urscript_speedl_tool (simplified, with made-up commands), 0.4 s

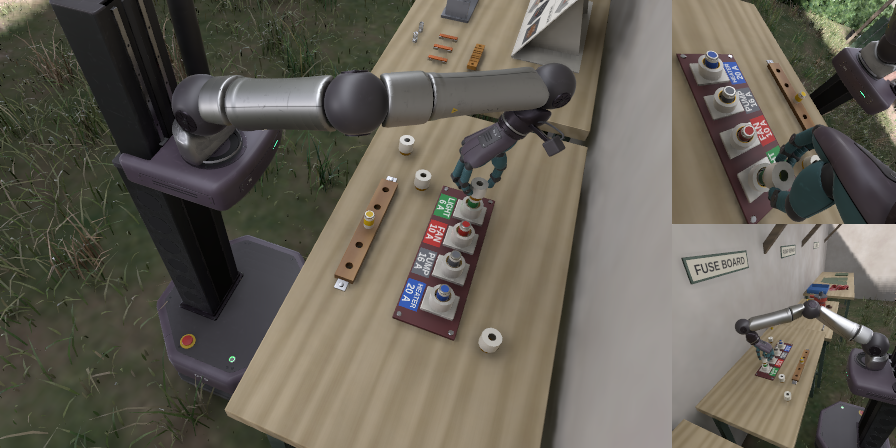R 294 747 676, 16 99 2, -98 17 -13, 29, tips 15 26 124, 24 70 125, 6 70 125, -10 43 56, -22 42 51. Base. Camera 848, 0 79 61, 100 0 0

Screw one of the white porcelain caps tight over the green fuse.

speedl(in_tool([0.001, 0.006, 0.024, 0.00, 0.00, 0.00]), a=5)
rq_move(216)
set_thumb([0.000, 0.000, 0.000])
set_index([0.000, 0.000, 0.000])
set_middle([-0.002, -0.005, -0.001])
set_ring([0.000, 0.000, 0.000])
set_little([0.000, 0.000, 0.000])
set_base([0.000, 0.000, 0.000])
